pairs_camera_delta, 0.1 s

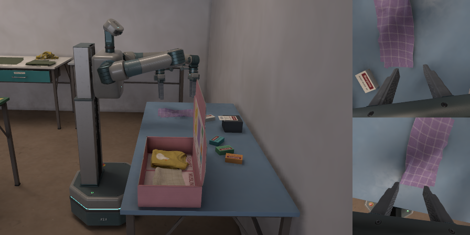R -108 -146 2244, 3 98 20, 21 19 -96, 59. L 118 -160 2295, -3 98 19, -22 -19 96, 59. Base. Camera 752, 3 -94 -34

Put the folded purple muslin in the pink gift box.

R: position x=+10 y=+9 z=-26 rotation rx=+1.9 ry=-9.7 rz=-4.8 grip=+1 | L: position x=-9 y=-3 z=+9 rotation rx=+0.6 ry=-10.3 rz=-0.3 grip=+1 | base forward=+0 left=+0 turn_left=+0.0
